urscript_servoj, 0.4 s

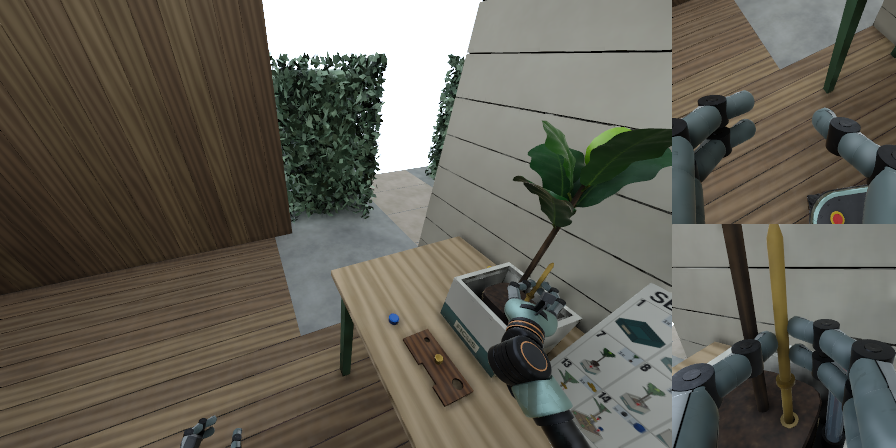R joints -10 28 119 131 58 -19, 529 -486 1045, 74 -67 -2, -67 -74 -1, 6, tips 0 -13 146, 12 10 147, -12 10 147. L joints -57 10 137 1 -29 88, 307 243 844, 78 -6 -63, -17 -98 -11, 42, tips 0 30 146, 12 -29 147, -12 -29 146. Torso joints 723. Base. Head 0 35. Camera 138 0 1504, 82 0 -57, 0 -100 0
servoj([-0.1734, 0.4897, 2.0795, 2.2825, 1.0094, -0.3373]) # right
rq_move(243) # right
set_thumb([0.000, -0.013, 0.146]) # right
set_index([0.012, 0.010, 0.147]) # right
set_middle([-0.012, 0.010, 0.147]) # right
servoj([-0.9922, 0.1827, 2.3924, 0.0128, -0.5044, 1.5423]) # left
rq_move(171) # left
set_thumb([0.000, 0.030, 0.146]) # left
set_index([0.012, -0.029, 0.147]) # left
set_middle([-0.012, -0.029, 0.146]) # left
set_torso([0.723])
set_base([0.000, 0.000, 0.0000])
set_head([0.0017, 0.6078])

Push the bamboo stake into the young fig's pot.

servoj([-0.2168, 0.4550, 2.1397, 2.2535, 1.0224, -0.3575]) # right
rq_move(206) # right
set_thumb([0.000, -0.022, 0.146]) # right
set_index([0.012, 0.020, 0.146]) # right
set_middle([-0.012, 0.021, 0.147]) # right
servoj([-0.9926, 0.1838, 2.3928, 0.0121, -0.5042, 1.5439]) # left
rq_move(170) # left
set_index([0.012, -0.030, 0.147]) # left
set_base([0.000, 0.000, 0.0002])
